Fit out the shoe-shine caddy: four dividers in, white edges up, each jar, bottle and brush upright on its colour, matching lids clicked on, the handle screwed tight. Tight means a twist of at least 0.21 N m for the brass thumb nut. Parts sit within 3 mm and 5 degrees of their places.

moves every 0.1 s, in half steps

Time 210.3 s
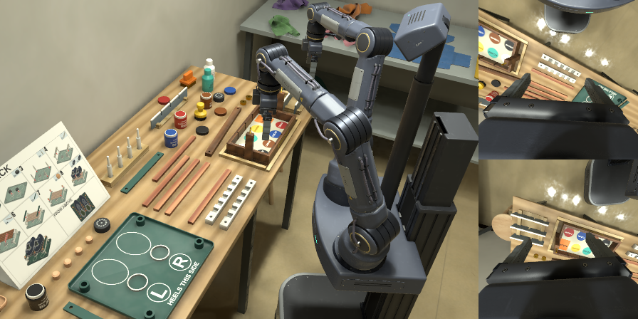C539 R581734681500600500498500400110e616669611 L532718558500600500499500400110e577673495

R503498497 L503498497
B499499503
B497495510
B494490519
B490485529
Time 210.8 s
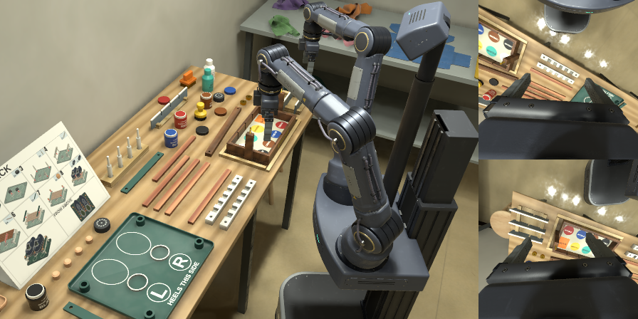C539 R577734681500600500502500400110e615669613 L533718557500600500503500400110e580673496

B487481539
B485476548
B483472556
L500500500 B480468563
B479465568
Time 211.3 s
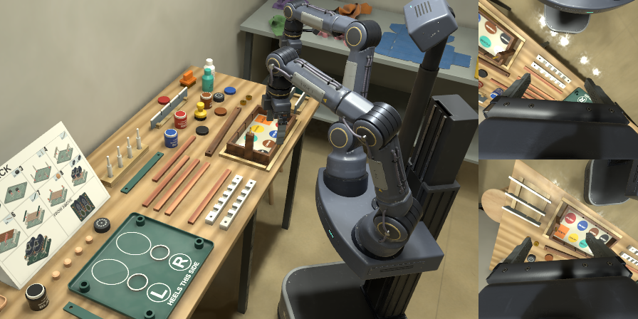C539 R558734684500600500523500403110e609669623 L540718553500600500523500403110e597673502

R503498500 B478462574
B477462576
B475459581
L504498501 B476459579
B476459579
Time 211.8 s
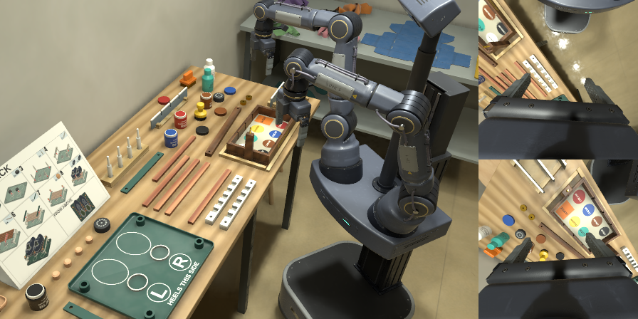C539 R530734681500600500550500413110e597669638 L551718550500600500550500414110e620673517

B476459580
B477462576
B479465570
B479466568
B481469561
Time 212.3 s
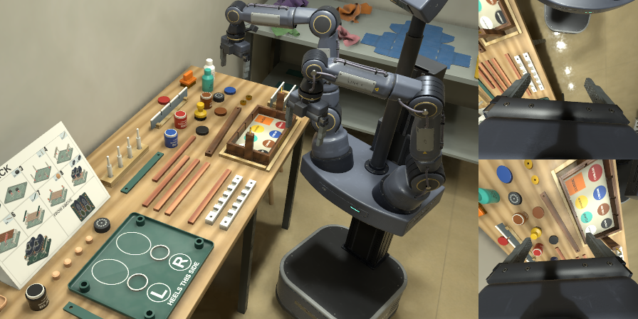C539 R505734670500600500572500430110e581669647 L562718550500600500572500431110e637673538

B483473553
B486477545
B489481537
B491486528
B494492517
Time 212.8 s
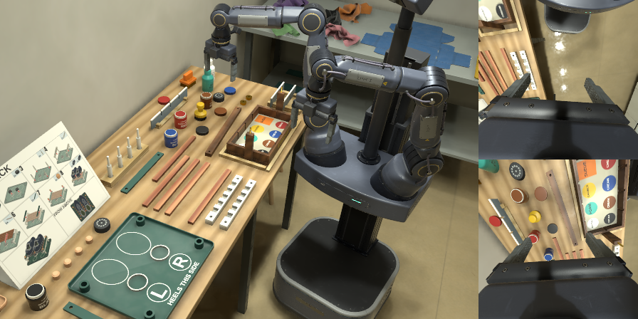C539 R494734662500600500581499441110e572669650 L567718552500600500581500442110e644673552

B497497508
hold
hold
hold
hold
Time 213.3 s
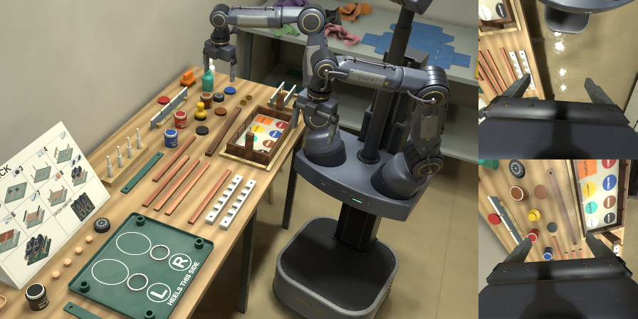C539 R494734661500600500581500442110e571669651 L567718552500600500582500442110e644673553

hold
hold
R481512510500498500460
R458530522500494500460
R429550534500492500460
R411560543500492503460
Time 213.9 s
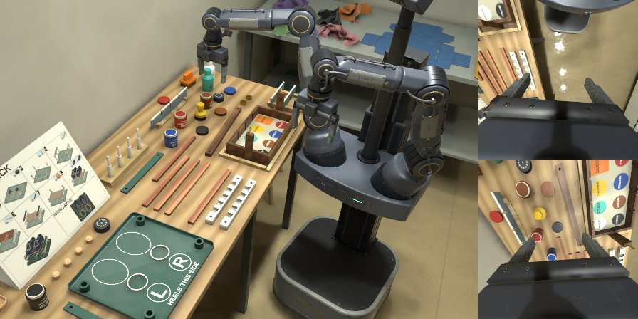C539 R484740666501600500583499445088e560672650 L567718552500600500582500442110e644673553

R402566548500490503460
R402568548502488501460
R399570548502488501469
R400570549500490503500
R406574546499490502500
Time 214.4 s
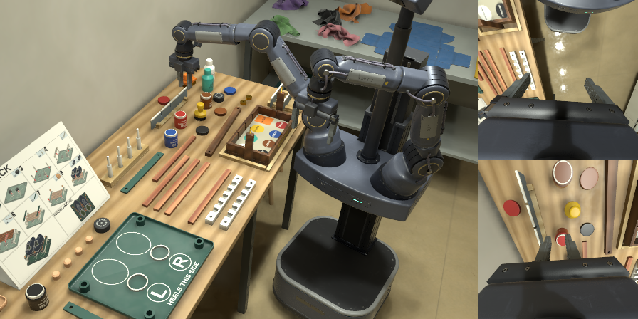C539 R457759678500600500589500454028e530690653 L567718552500600500582500442110e645673553

R414578542500490500500
R441572529502492501500
R469558515500494503500
R489530507
hold
